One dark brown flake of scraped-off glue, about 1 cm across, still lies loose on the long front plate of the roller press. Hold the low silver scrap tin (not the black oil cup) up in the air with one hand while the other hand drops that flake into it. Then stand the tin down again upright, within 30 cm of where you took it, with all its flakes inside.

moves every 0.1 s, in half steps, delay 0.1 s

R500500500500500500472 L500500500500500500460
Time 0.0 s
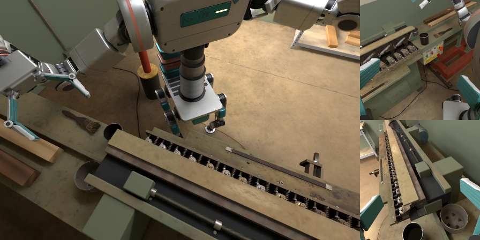C561 R425596308572544446440501420144e371641383 L549578392428548450461531587144e658603417

R498504498 L502512486502496502460
R493512495500498502500 L506530464504490501460
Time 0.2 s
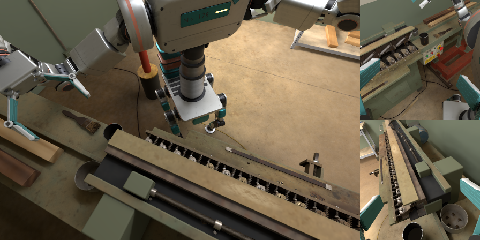C561 R425596308572544446440501420144e371641383 L549578392428548450461531587137e658603417

R486522490503496504500 L511554435507484505460
R481530485503494506500 L516570414507478505460
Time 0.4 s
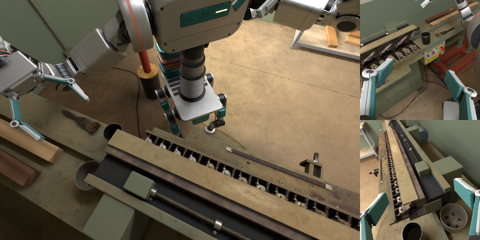C561 R424597307572545447440500420116e371641383 L549581389429549449458530586098e658605417

R477536482505494507500 L518582402509476507460
R475540482505494507500 L519586395509472507481
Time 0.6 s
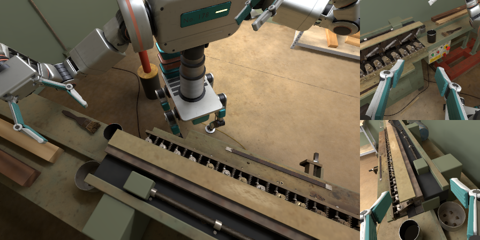C561 R423599306572546448442500419116e371641384 L551587382432549445452527584054e659609418

R472544480506494509500 L520588393509472507500
R470548479506492509500 L520590391509470507500
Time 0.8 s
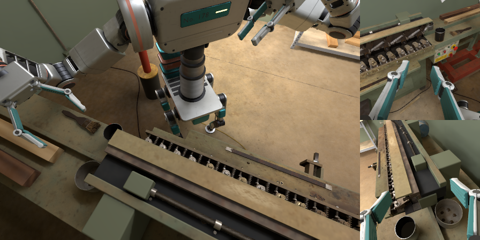C561 R420603304572549450443500418116e370640384 L552594373435549442446524581046e659614420

R470550477506492509500 L522590391509472507500e488562500
R468550477506492509500 L520590391509470507500
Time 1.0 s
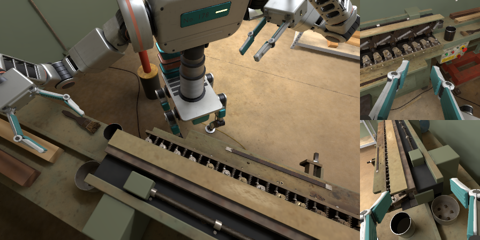C561 R418607303572551453445500416116e370640385 L554601364439549438439520577046e659619420

R468550477506492509500 L520590391509470507500
R468550477506492509500 L520590391510470509500
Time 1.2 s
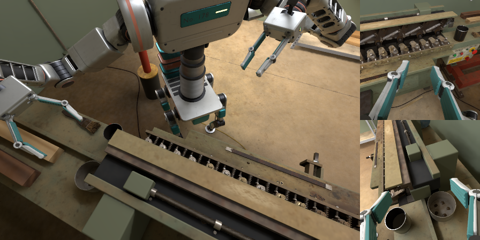C561 R415611301572554456447500415116e369639386 L556609355443550435433517572046e658624420

R470550477506494509500 L520590391510472509500
R470550477504494510500 L522590391511472506500
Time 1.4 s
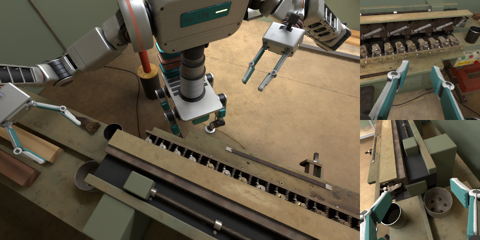C561 R413615299571556458449500414116e368637386 L557616346447551432427513567046e656629419

R470546479504494510500 L522590391511470506500
R472544480504494510500 L520590391509470507500
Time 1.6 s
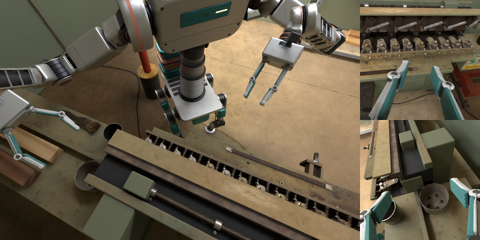C561 R410619297571559460451500413116e368636387 L559624337451552430422509562046e654633418

R475538482505494507500 L520588393509470507500
R479536483505494507500 L519586395509472507500
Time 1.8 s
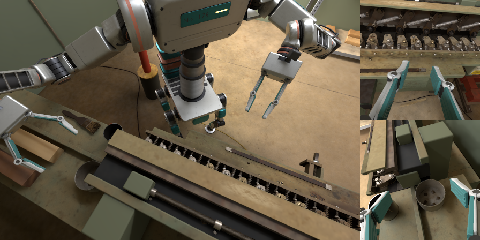C561 R408623295570561462453500412116e367635387 L560631328456553428417506555046e652637417

R481530485503496506500 L518576406507474507500
R484526489503496506500 L514566418507478505500
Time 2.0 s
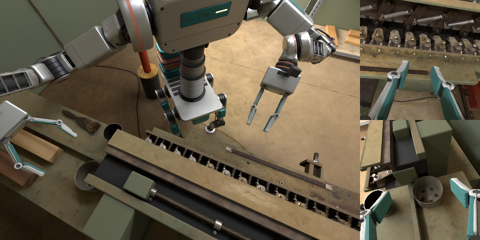C561 R406625294570562465454500411116e367633386 L562638320460555426413503549046e648640415

R488516492 L511546443505484503500
R493508495 L506526466
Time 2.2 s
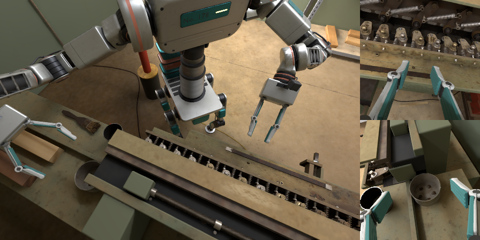C561 R405628293569564466455500411116e367632386 L563643313464556425410500544046e645643413

hold
R498502500
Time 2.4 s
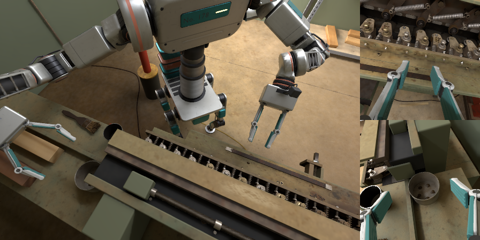C561 R404628292569564466456500410116e366631386 L564646311465556425409500542046e644644412

hold
hold
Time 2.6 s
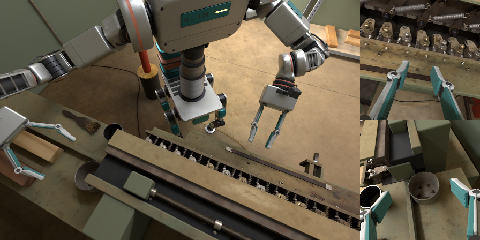C561 R404628292569564466456500410116e366631386 L564646311465556425409500542046e643644412

L475512496504502497478
L448524491508506497500
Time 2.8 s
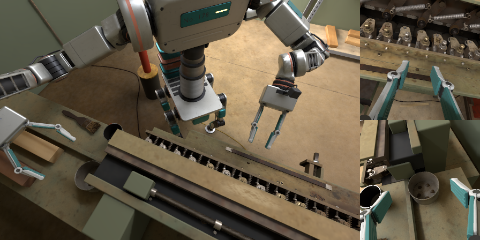C561 R404628292569564466456500410116e366631386 L564646311466556425409500542046e643644412

L416538486511510494500
L406546484513510494500e442486443
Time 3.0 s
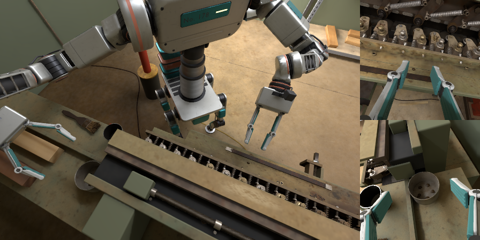C561 R404628293569564466456500410116e366631386 L559648310465558427410500543042e641644410

L420554485511508494500e454484455
L445556487507506495500e467494471
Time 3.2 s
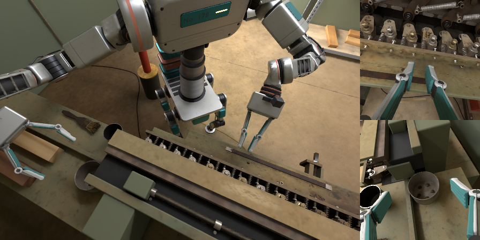C561 R404629292569564466456500410116e366631386 L551652308464562430411500546024e637644405

L470554491e482508491
L487544496502502500500e490516502
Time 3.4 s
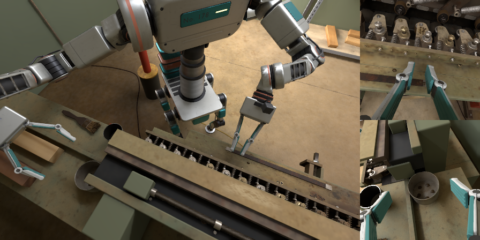C561 R404628292569564466456500410116e366631386 L547657307464564432412500547024e633642402

L499528506
L507514515
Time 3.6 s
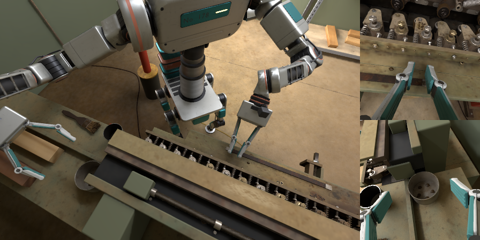C561 R404628292569564466456500410116e366631386 L546660307464564432412500548024e632644402

L510504523
L512500524
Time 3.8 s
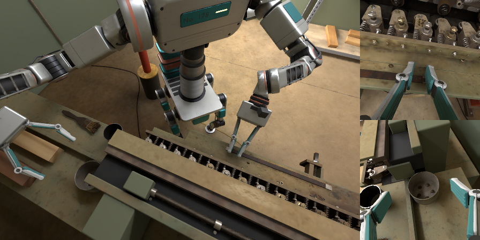C561 R404628292569564466456500410116e366631386 L546661308463564433412500548024e633645403

L512500524
L510500523
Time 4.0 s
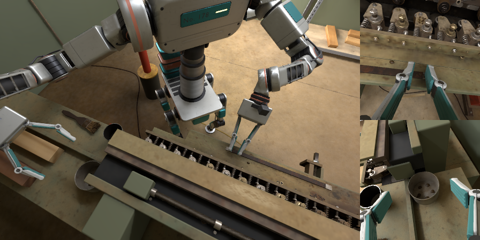C561 R404628292569564466456500410116e366631386 L547661310463564432412500548024e634645404

L507500517
hold
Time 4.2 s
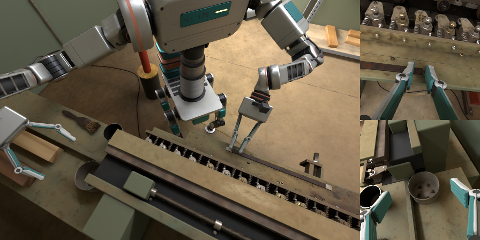C561 R404628292569564466456500410116e366631386 L548661312463564432412500548024e636645405

hold
hold
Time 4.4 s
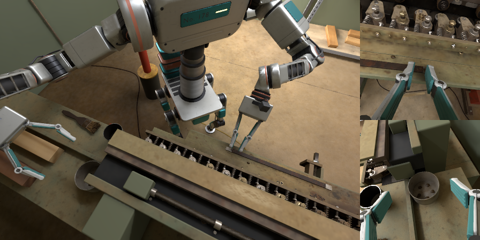C561 R404628292569564466456500410116e366631386 L548661313463564432412500548024e636645406

hold
L493498485
L487498472
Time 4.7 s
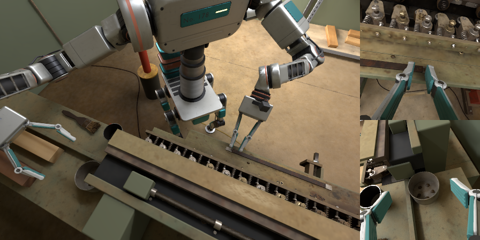C561 R404628292569564466456500410116e366631386 L548661313463564433412500548024e636645406

R500500500 L483500460
L483504460
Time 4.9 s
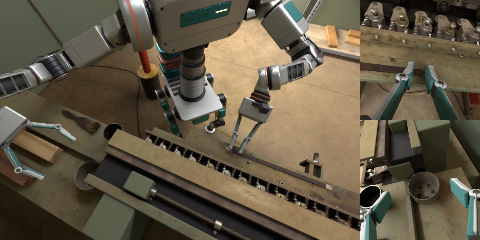C561 R404628292569564466456500410116e366631386 L547661310463564433412500548024e635645405

L487510470
L493514483
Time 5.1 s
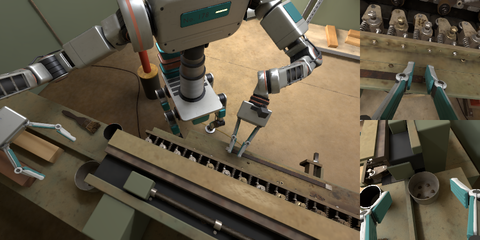C561 R404628292569564466456500410116e366631386 L546661307463564433412500548024e633645403

L497516492
L500512500
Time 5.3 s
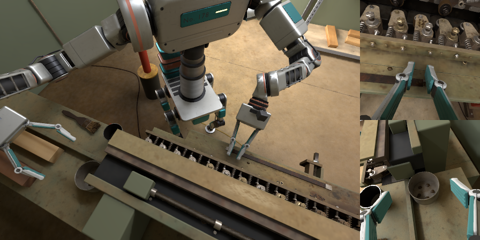C561 R404628292569564466456500410116e366631386 L545663306463564433412500548024e631645402

L503508508
L507508515
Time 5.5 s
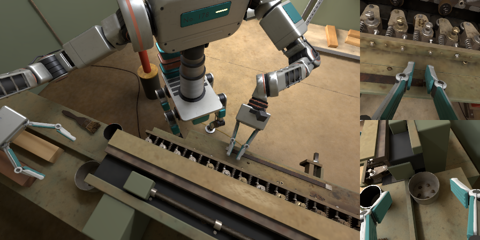C561 R404628293569564466456500410116e366631386 L545663306463564432412500548024e631645402

L512508524
L513508530
